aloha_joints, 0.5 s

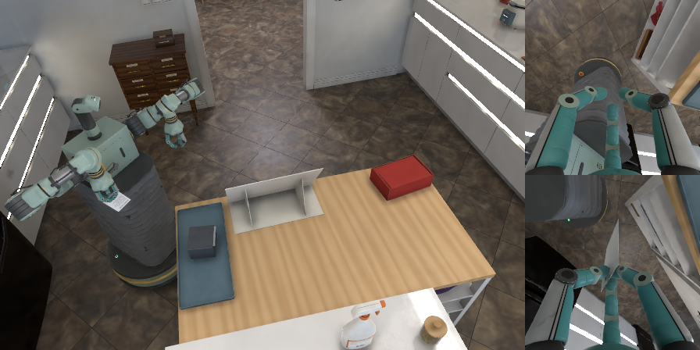R joints 133 47 -94 120 -93 122 -122, 334 -206 216, 0 0 -100, 91 -43 0, 0, tips 0 -14 143, 4 -2 145, -6 1 145. L joints 119 54 -81 128 -103 131 32, 323 237 175, 0 0 -100, 100 0 0, 22, tips 0 19 147, 16 -9 147, -16 -9 146. Torso joints 244. Base. Camera 1508 -671 1370, -42 56 -72, 84 53 -8
[2.075, 0.935, -1.412, 2.225, -1.801, 2.279, 0.562, 0.15, 0.000, 0.019, 0.147, 0.016, -0.009, 0.147, -0.016, -0.009, 0.146, 2.321, 0.821, -1.642, 2.100, -1.626, 2.135, -2.126, 0.00, 0.000, -0.014, 0.143, 0.004, -0.002, 0.145, -0.006, 0.001, 0.145, 0.244, 0.000, 0.000, 0.000]

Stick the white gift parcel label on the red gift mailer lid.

[2.075, 0.933, -1.412, 2.225, -1.801, 2.278, 0.564, 0.16, 0.000, 0.019, 0.147, 0.017, -0.010, 0.146, -0.017, -0.010, 0.146, 2.321, 0.822, -1.643, 2.099, -1.627, 2.135, -2.128, 0.04, 0.000, -0.009, 0.141, -0.011, -0.006, 0.135, 0.010, -0.006, 0.136, 0.244, 0.032, 0.119, -0.270]
